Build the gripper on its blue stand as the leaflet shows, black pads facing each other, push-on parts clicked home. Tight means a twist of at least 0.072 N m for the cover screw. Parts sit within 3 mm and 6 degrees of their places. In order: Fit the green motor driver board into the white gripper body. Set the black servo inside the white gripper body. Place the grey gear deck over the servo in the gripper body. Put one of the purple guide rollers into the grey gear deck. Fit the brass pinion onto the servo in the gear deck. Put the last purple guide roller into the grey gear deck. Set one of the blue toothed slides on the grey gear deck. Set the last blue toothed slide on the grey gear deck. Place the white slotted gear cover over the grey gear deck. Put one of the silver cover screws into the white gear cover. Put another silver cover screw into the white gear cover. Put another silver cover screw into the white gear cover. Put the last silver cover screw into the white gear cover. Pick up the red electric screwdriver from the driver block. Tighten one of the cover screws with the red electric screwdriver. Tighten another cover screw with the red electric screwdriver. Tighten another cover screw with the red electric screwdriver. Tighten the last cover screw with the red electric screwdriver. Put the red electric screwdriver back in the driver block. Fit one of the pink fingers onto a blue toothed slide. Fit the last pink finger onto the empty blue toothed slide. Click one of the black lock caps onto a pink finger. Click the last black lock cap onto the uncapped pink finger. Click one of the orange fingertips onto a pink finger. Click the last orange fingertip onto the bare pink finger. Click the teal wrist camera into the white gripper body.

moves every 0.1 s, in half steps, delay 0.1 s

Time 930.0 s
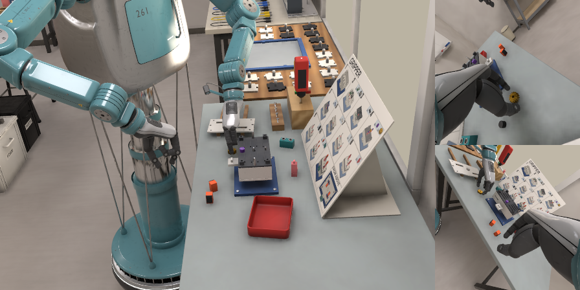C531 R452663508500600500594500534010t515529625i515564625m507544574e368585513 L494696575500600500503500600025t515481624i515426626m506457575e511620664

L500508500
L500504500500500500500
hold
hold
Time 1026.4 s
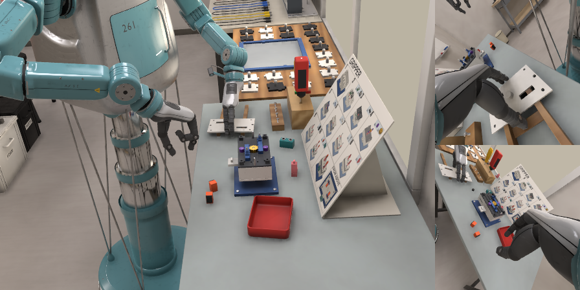C531 R466646495501600500592500540017t515524624i515569625m507544574e376580472 L495695610500600500512500599093t516506624i524400626m506396625e470624694

Lt499499500i500494498m500505500
hold
Lm500505500
Lm500505500
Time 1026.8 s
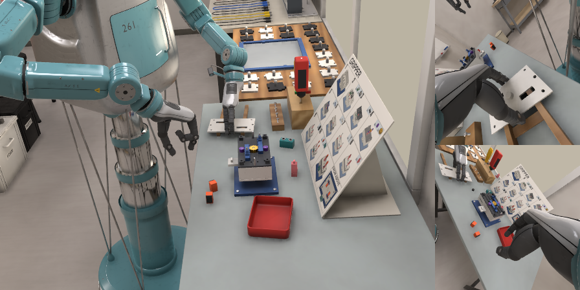C531 R466646495500600500592500540017t515524624i515569625m507544574e376580472 L495695610500600500512500599088t515504624i524400626m506402625e470624694

Lt500497501i500497499m501500500
Lt500492501i500499500m500501500
Lt500487501i500501500m500503500
Lt500487501i500502500m500506500
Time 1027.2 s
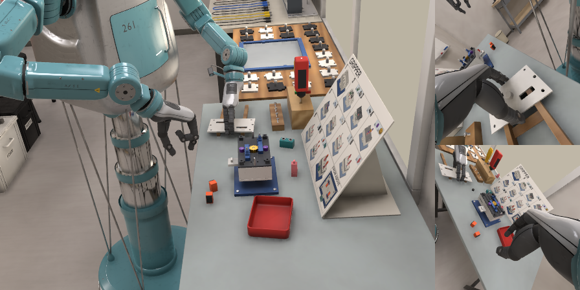C531 R466646495500600500592500540017t515524624i515569625m507544574e376580472 L495695610500600500512500599085t515501624i524399626m506401625e470624694

Lt500490501m500507500
Lt500490501i500503501m500509500
hold
hold
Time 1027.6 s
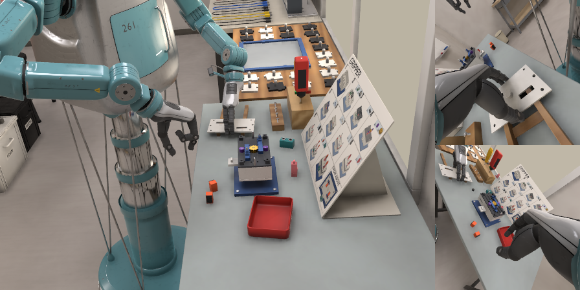C531 R466646495500600500592500540017t515524624i515569625m507544574e376580472 L495695610500600500512500599084t515500625i524400626m506401625e470624694

hold
L500478500
L499456498
L505440488504490501500e499498502
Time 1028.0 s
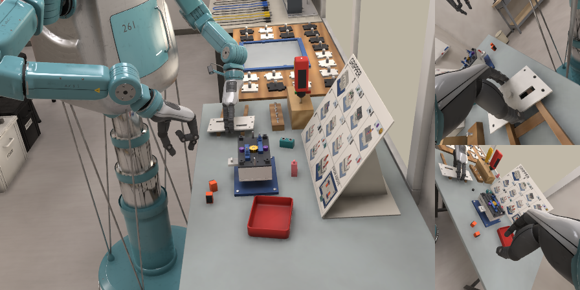C531 R466646495500600500592500540017t515524624i515569625m507544574e376580472 L495690610500600500512500599084t515500625i524400626m506401625e470623695

L511432474507478502500e494514487
Re504494499 L516432455507470502500
L522438441507466502500
L524448434507464502500
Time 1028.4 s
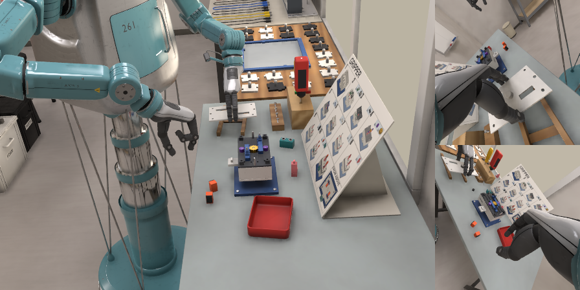C531 R466646495501600500592500540017t515524624i515569625m507544574e376579472 L497676601498600505492495600084t515500625i524400626m506402625e470628688

L521456433505464503500
L521462431502464501500
L519468433502464501500
L518472436502464501500
